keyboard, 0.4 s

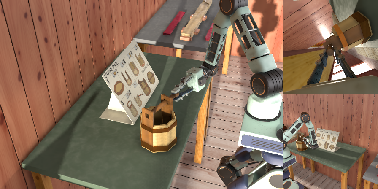R 129 853 1230, -64 1 -77, 17 98 -13, 26. Base. Camera 1856, -2 57 82, 100 3 0

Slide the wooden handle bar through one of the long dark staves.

> a1 f1 s1 i5 j6 x9
